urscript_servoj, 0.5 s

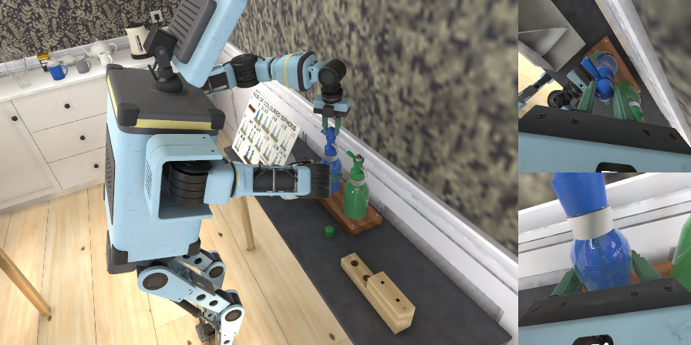R joints 92 7 -123 87 -13 -88 125, 582 -24 109, 99 -1 -14, -1 -100 0, 83. L joints 115 -2 -90 54 93 -93 96, 576 -24 281, 0 1 -100, 64 -77 0, 30. Torso joints 452. Base. Camera -20 -923 941, 26 75 -61, 91 -40 -11
servoj([1.5983, 0.1256, -2.1505, 1.5132, -0.2302, -1.5318, 2.1772]) # right
rq_move(62) # right
servoj([2.0128, -0.0294, -1.5652, 0.9487, 1.6207, -1.6222, 1.6687]) # left
rq_move(187) # left
set_torso([0.452])
set_base([0.000, 0.000, 0.0000])

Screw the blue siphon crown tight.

servoj([1.5991, 0.1278, -2.1526, 1.5155, -0.2302, -1.5338, 2.1757]) # right
rq_move(86) # right
servoj([2.0123, -0.0314, -1.5660, 0.9503, 1.6185, -1.6240, 0.5237]) # left
rq_move(255) # left
